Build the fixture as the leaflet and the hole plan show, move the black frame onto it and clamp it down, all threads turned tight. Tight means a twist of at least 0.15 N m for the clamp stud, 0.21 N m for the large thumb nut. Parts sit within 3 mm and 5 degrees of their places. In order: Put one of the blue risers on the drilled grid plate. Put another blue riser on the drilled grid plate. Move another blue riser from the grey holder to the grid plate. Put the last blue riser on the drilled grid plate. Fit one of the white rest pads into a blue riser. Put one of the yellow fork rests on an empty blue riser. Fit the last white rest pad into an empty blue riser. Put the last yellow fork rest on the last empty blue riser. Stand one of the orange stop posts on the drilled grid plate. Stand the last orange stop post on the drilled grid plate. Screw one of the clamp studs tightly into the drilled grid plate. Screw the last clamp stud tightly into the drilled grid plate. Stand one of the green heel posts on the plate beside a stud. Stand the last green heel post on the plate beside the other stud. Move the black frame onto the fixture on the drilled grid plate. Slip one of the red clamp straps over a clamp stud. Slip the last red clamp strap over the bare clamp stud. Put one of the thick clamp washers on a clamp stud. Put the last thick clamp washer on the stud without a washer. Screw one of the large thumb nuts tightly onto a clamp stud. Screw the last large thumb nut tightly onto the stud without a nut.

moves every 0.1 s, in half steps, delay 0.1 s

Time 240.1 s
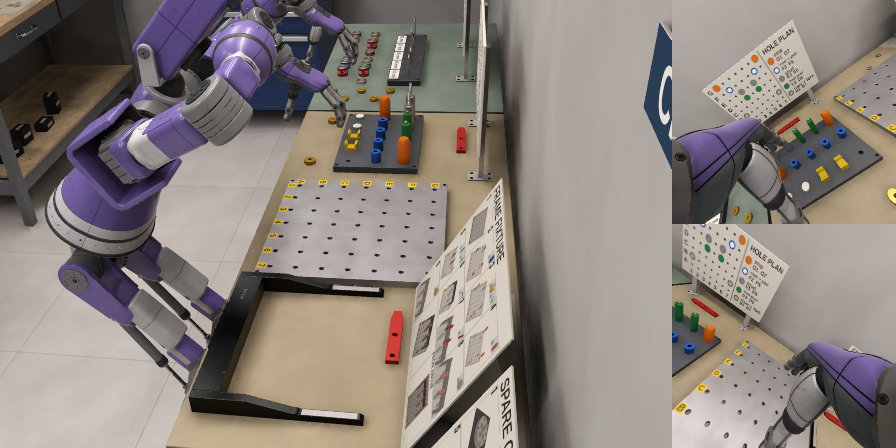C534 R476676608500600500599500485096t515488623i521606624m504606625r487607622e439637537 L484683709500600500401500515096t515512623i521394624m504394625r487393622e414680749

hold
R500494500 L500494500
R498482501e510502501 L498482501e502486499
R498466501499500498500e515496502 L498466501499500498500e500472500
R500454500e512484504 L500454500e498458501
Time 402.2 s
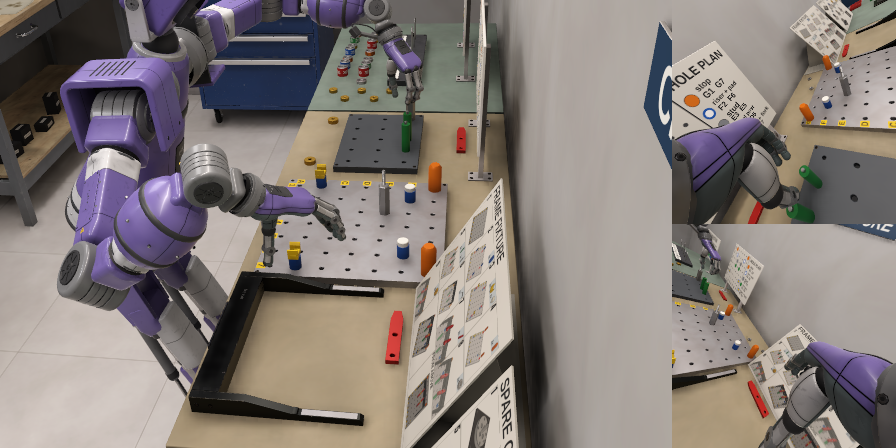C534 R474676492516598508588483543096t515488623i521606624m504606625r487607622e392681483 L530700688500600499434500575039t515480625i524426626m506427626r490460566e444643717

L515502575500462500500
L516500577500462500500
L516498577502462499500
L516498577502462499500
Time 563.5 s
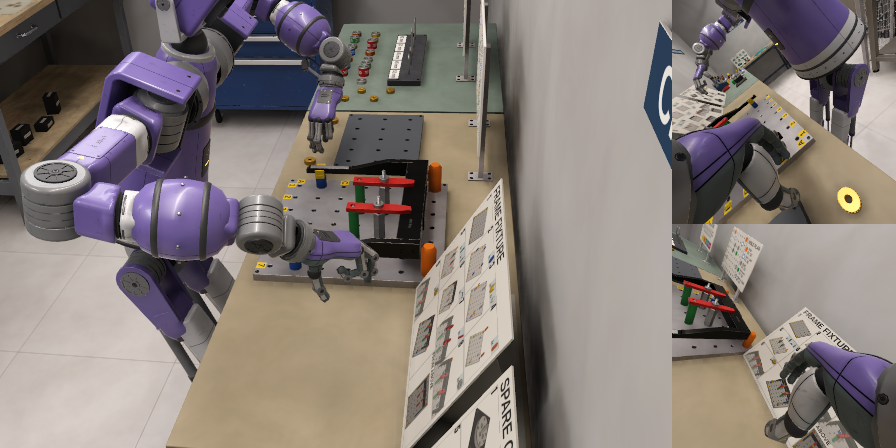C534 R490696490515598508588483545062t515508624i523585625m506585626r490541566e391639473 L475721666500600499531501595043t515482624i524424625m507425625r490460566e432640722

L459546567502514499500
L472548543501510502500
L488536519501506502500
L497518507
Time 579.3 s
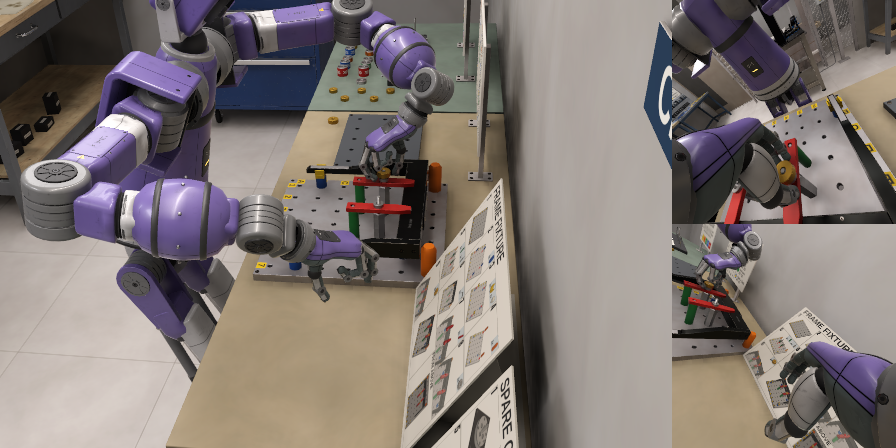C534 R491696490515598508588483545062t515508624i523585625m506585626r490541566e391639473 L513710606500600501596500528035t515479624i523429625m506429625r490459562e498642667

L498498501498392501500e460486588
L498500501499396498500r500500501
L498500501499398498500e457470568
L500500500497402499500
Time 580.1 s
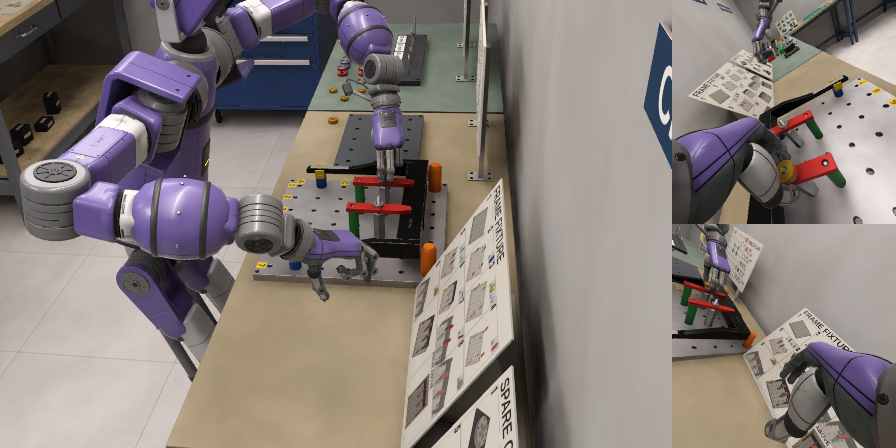C534 R490696490516598508588483545062t515508624i523585625m506585626r490541566e391639473 L513710606500600501489499599035t516478624i523429625m506429625r490459566e485630691

L497498499501454502500e497478495
L494500499499450503500e494528518
L498502501500446500500e493560530
L503498501499444498500e496564524
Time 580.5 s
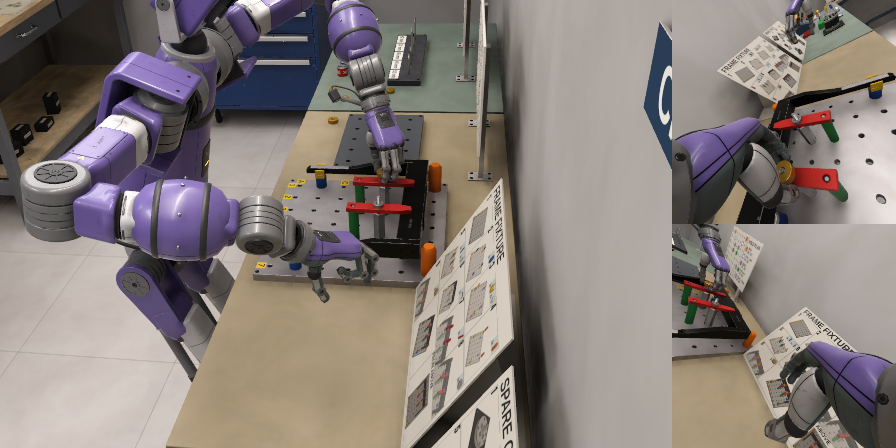C534 R490696490515599508588483545062t515508624i523585625m506585626r490541566e391639473 L512710606499600501456499590035t516478624i523429625m506429625r490459566e484627691

L503500501499434498500e504558507
L502500499502416499500
L502496496501402497500
L501500497499394498500e552520424
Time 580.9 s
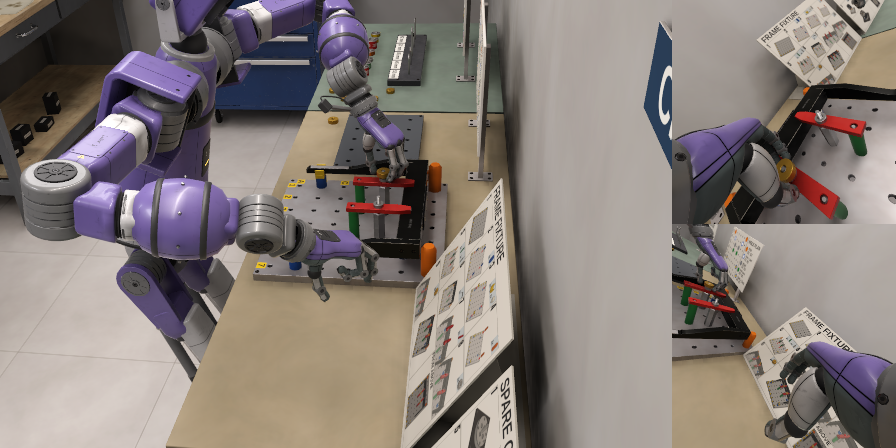C534 R490696490515598508588483545062t515508624i523585625m506585626r490541566e391639473 L512710606499600501418499557035t516478624i523429625m506429625r490459566e485639692

L502500499500394500500
L500502500502396499500e549506397
L499502498503396501500e542506397
L499500498503396501500e532488399
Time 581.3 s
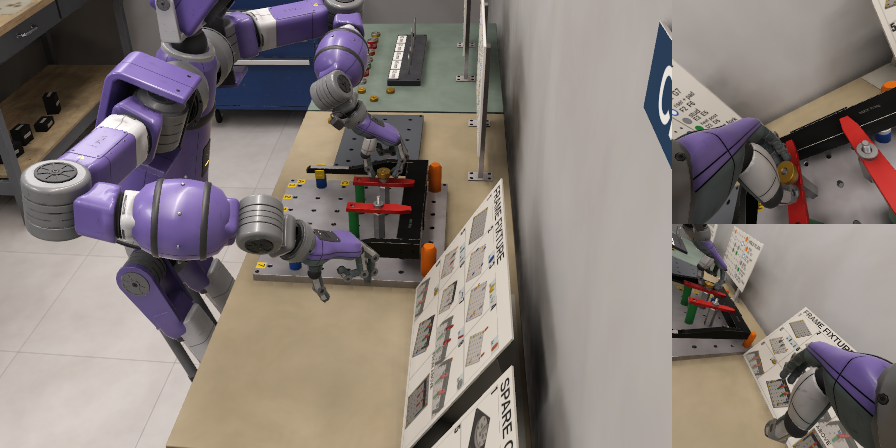C534 R490696490515599508588483545062t515508624i523585625m506585626r490541566e391639473 L513710606500600499402500481035t516478624i523429625m506429625r490459566e496642675

L497500499503414501500e520470415
L499498498503458501500
L500500500503488501500
hold
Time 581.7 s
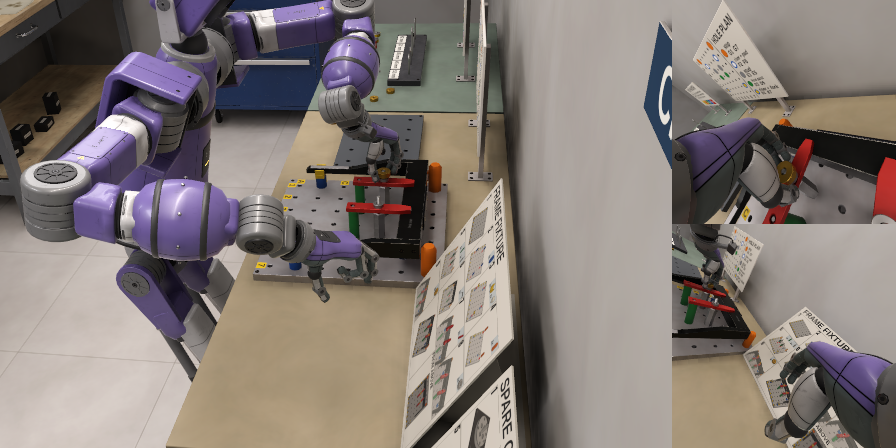C534 R490696490515599508588483545062t515508624i523585625m506585626r490541566e391639473 L512710606500600500428500430035t516478624i523429625m506429625r490459566e500639659

hold
Lt499495500i500504500m500504500
hold
L500502500500502500500m500504500
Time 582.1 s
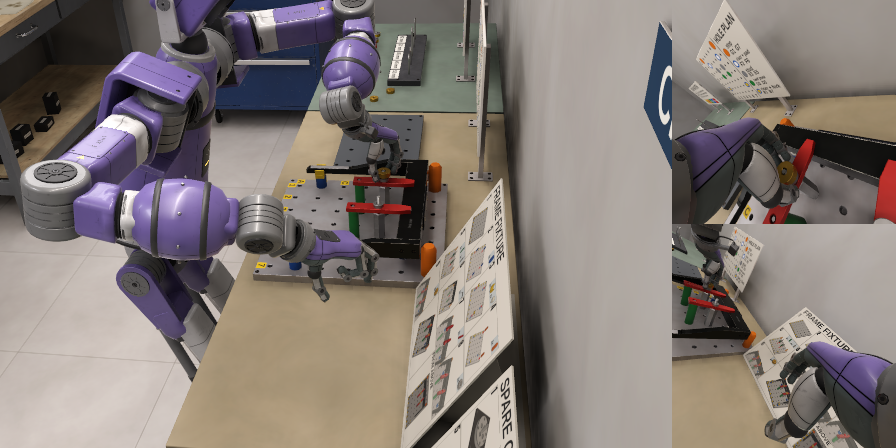C534 R490696490515598508588483545062t515508624i523585625m506585626r490541566e391639473 L513710606500600500429500429033t515477624i523429625m506429625r490459566e500639658

Lt500501500i500504500m500504500
L498500501500506500500t500501500i500504500m500504500
L498500501500518500500m500504500
L500500500498552501500t501494499i500502500m500502499e490482537
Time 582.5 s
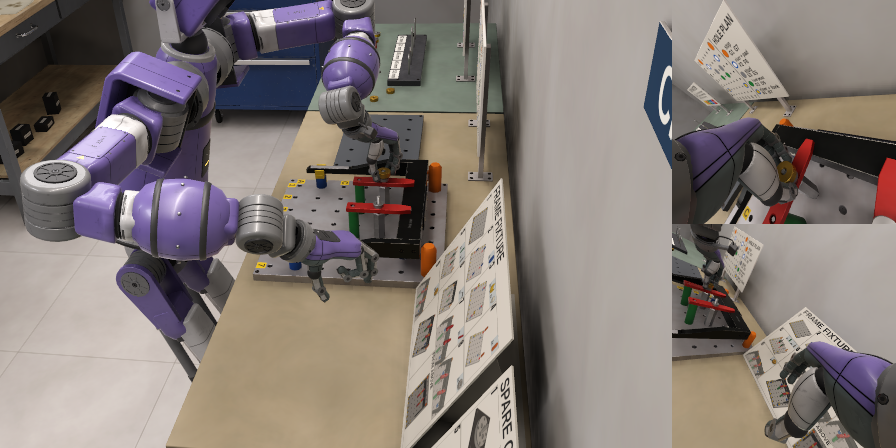C534 R490696490515598508588483545062t515508624i523585625m506585626r490541566e391639473 L513710606501600500428501431027t515475624i524434625m506434625r490459566e500639659

L500500500499586503500t502481495i499507498m500507497r500500498
L498500501500600500500t503470490i498513496m500512495r500500497e472476581
L498500501500604500500t502469488i498515494m500514493
L501500502500606500500t501469488i498516494m499516493r500500497e454484596
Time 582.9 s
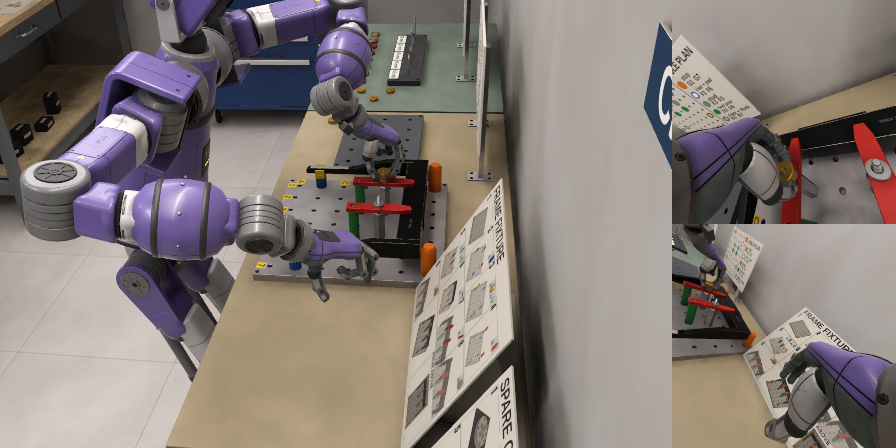C534 R490696490515598508588483545062t515508624i523585625m506585626r490541566e391639473 L512710606500600500402500479023t516472624i524435625m506435625r490459564e497635670

L501500502498604501500r500500497
L498498501498602501500e452482574
L499500503498600501500m500515494r500500497
L501498502498576501500e478468518
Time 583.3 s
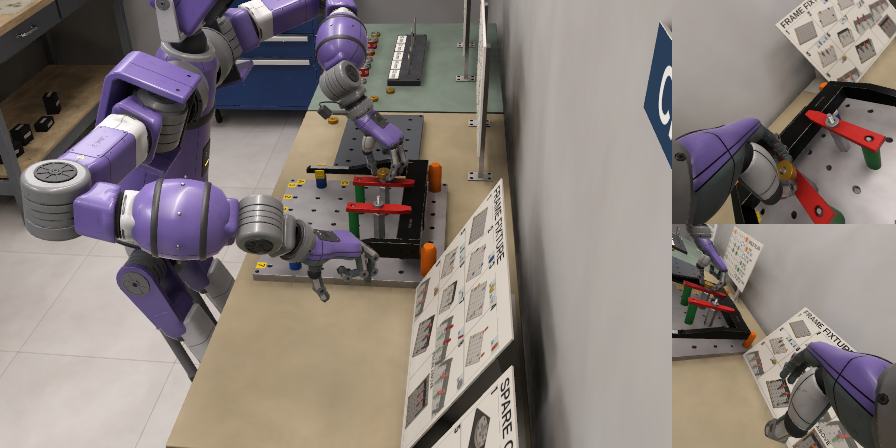C534 R491696490515598508588483545062t515508624i523585625m506585626r490541566e391639473 L512710606500600501416499554021t515471624i524435625m505435625r490459561e487631688

L501498502497550499500
L500500500498538501500i497516495m500516493r500499497
L498500501499534503500e504454472
L498498501500534500500
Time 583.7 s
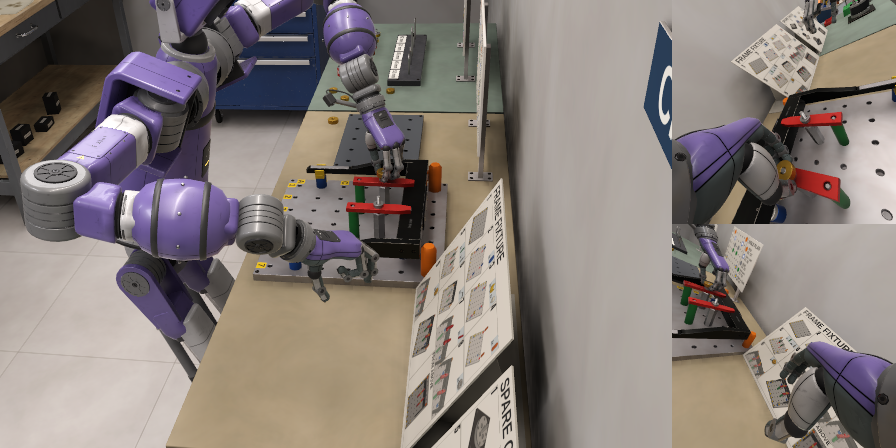C534 R491696490515598508588483545062t515508624i523585625m506585626r490541566e391639473 L512710606500600500449500586022t515471624i524435625m505435625r490459558e484625690

L501498502502534499500r500499499e504472476
L503500501500536500500
L503500501500538500500
L501498502500540500500e501576532
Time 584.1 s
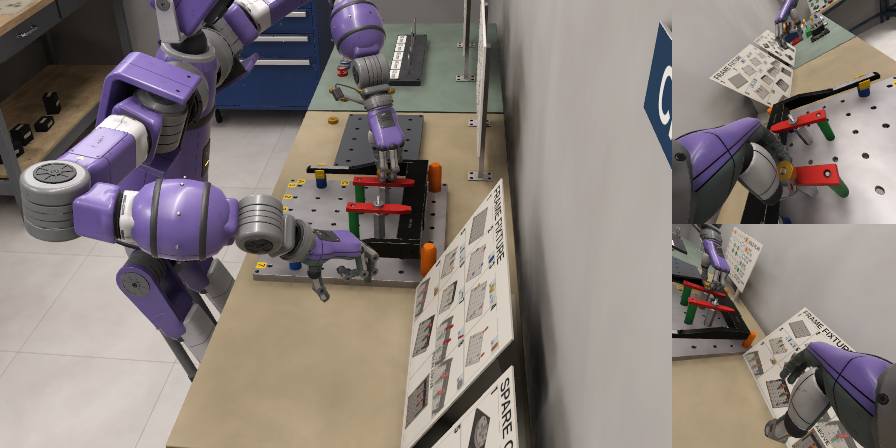C534 R490696490516598508588482545062t515508624i523585625m506585626r490541566e391639473 L513710606500600500473500596022t515472624i524435625m505435625r490458556e485620686

L500498500500540500500
L501498502500544500500e504566514
L501500502500564500500
L501500502500590500500
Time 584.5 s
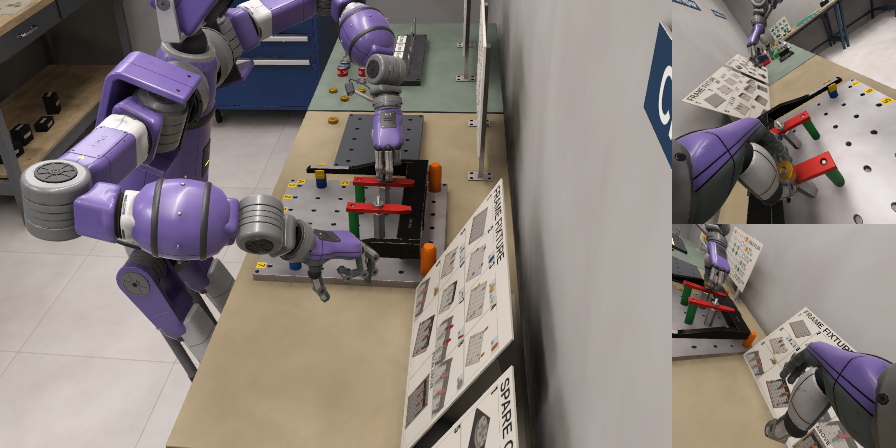C534 R491696490515598508588483545062t515508624i523585625m506585626r490541566e391639473 L513710606500600500504500600022t515471624i524435625m505435625r490458556e485635691

L500498500500604500500
L500498500500606500500e543522424
L500500500500606500500
L500500500500606500500e538504409
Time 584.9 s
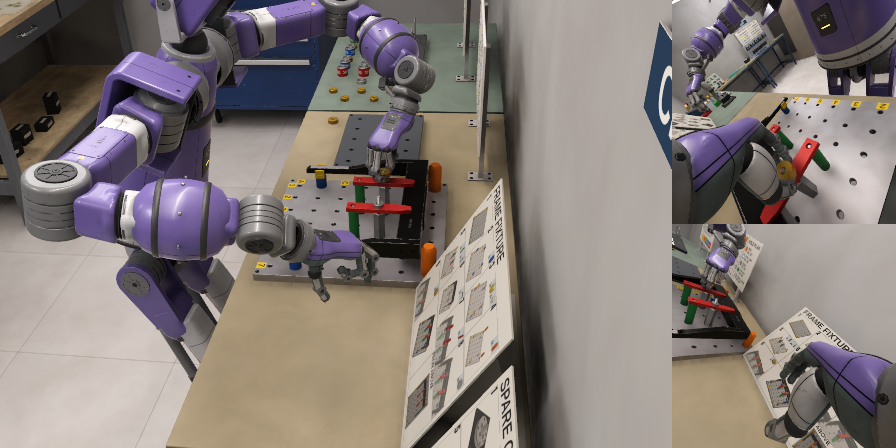C534 R491696490515599508588483545062t515508624i523585625m506585626r490541566e391639473 L513710606500600500568500573022t515471624i524435625m505435625r490458556e493643680

L500498500502606499500
L500498500502604499500e525490414
L500498500502606499500e518484419
L500498500502598499500
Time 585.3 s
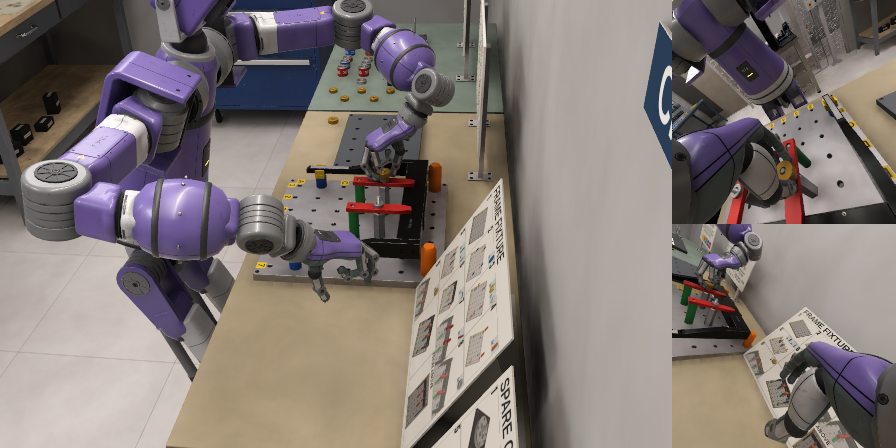C534 R491696490515599508588483545062t515508624i523585625m506585626r490541566e391639473 L513710606500600499600500502022t515471624i524435625m505435625r490458556e500644662

L500498500502564499500
hold
Lt501470488r500499500
L498498501502500499500
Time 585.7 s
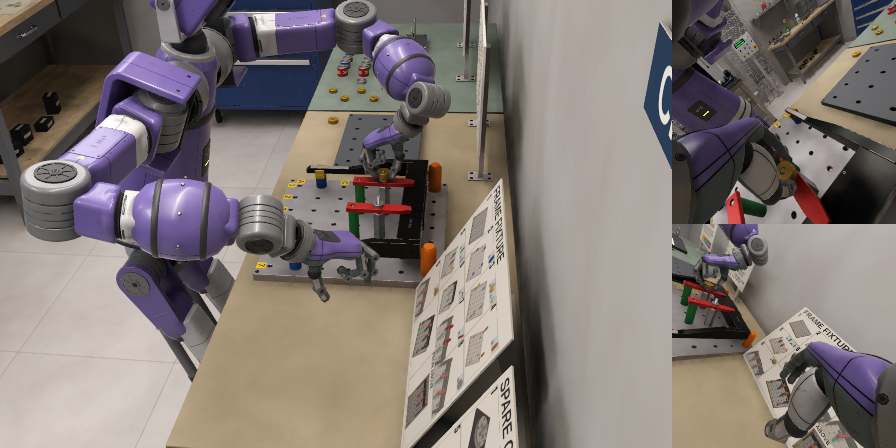C534 R491696490515598508588483545062t515508624i523585625m506585626r490541566e391639473 L513710606499600499590500456022t515471624i524435625m505435625r490458556e501643653

Lt500476492i498513496m500513495
Lt500490498i499505499m500505499
L498500501t501500500i500499500m500499500r500501500
Lt501501500i500498500
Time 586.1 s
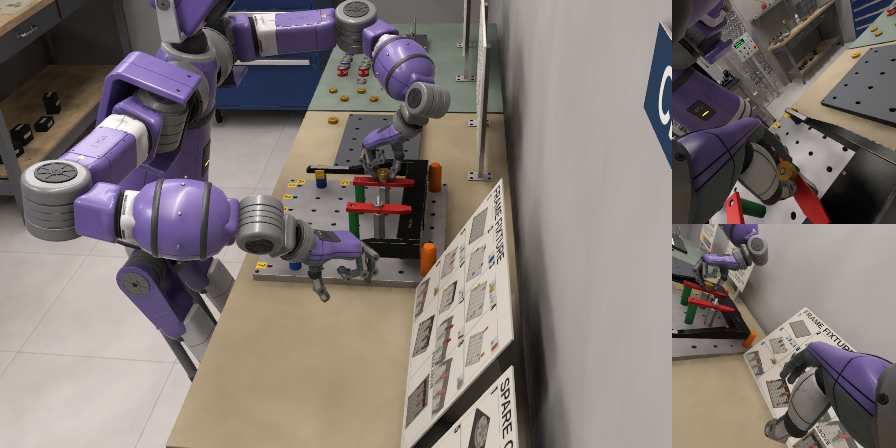C534 R491696490515598508588483545062t515508624i523585625m506585626r490541566e391639473 L513710606500600500590500456023t515473624i524435625m505435625r490457556e501643652

Lt501501500i500498500m500498500
L500500500500496500500t500501500i500497500m500498500
L500500500500488500500t500504500i500495500m500495500r500500501e499494506
L501500502500456500500t500505500i500496500m501496500r500501505
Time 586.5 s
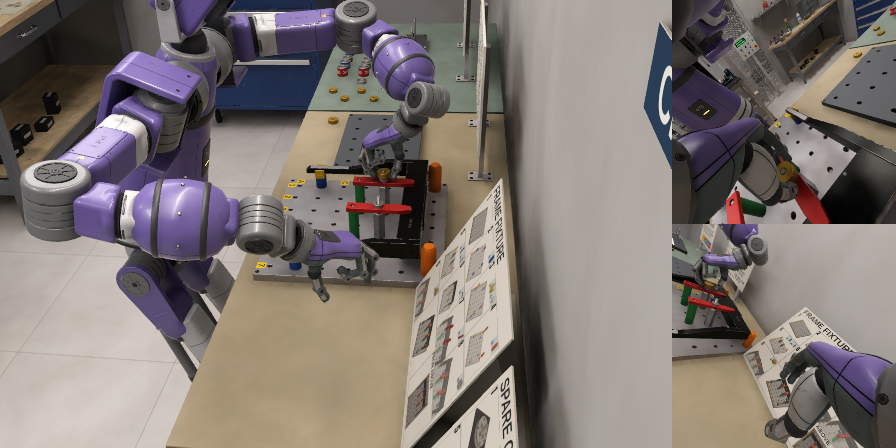C534 R490696490515598508588483545062t515508624i523585625m506585626r490541566e391639473 L513710606500600500591500458028t515475625i524432625m505433625r490458556e501643653

L501500502500418500500t500503500m501497500r500502506e492502552
L499500503500400500500r500502507
L499500503500394500500r500501505e480500583
L500500500499394498500r500500504
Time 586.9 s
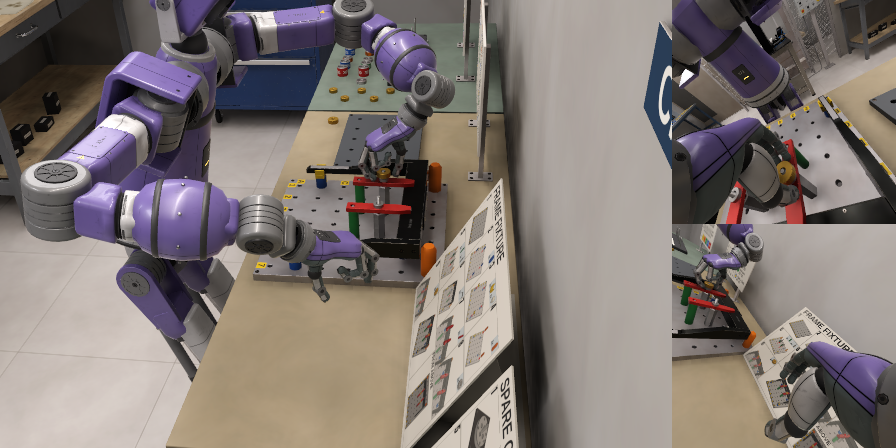C534 R491696490515598508588483545062t515508624i523585625m506585626r490541566e391639473 L513710606500600501599500517035t515479625i524429625m506429625r490460563e500643662

L500498500499396498500e465492589
L500498500498394501500
L500500500497394499500e457482583
L498500501497402499500
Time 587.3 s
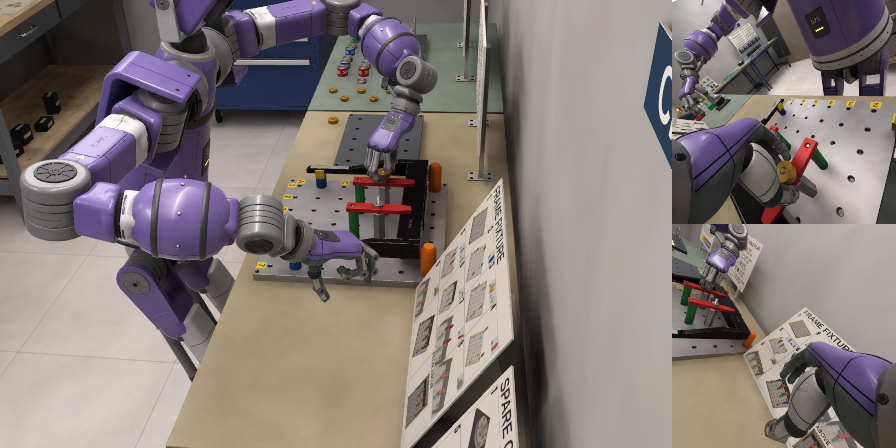C534 R490696490515598508588483545062t515508624i523585625m506585626r490541566e391639473 L513710606500600501557499582035t515479625i524429625m506429625r490460566e493642680

L498498501497404499500e461462552
L500498500499418498500
L500498500499438498500
L499500498498446501500
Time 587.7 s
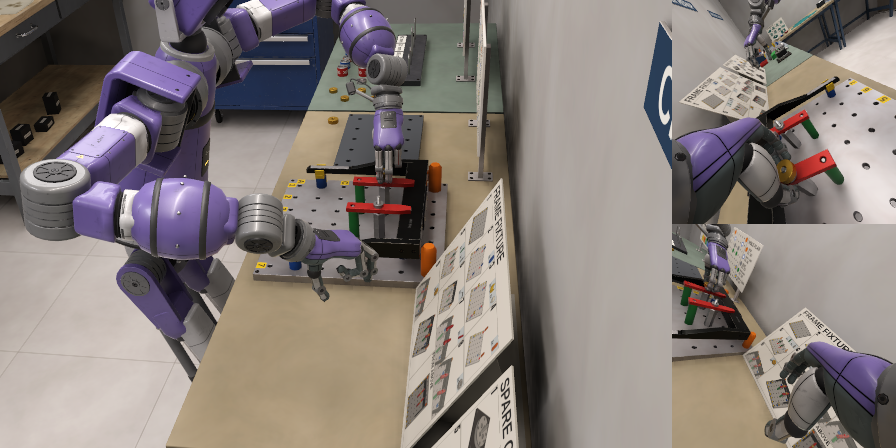C534 R490696490515598508588483545062t515508624i523585625m506585626r490541566e391639473 L513710606500600501495499600035t515479625i524429625m506429625r490460566e485634691

L497500499498448501500e493464497
L496500500500448500500e492496510
L497500499500446500500e492538521
L502498499500440500500e495560522
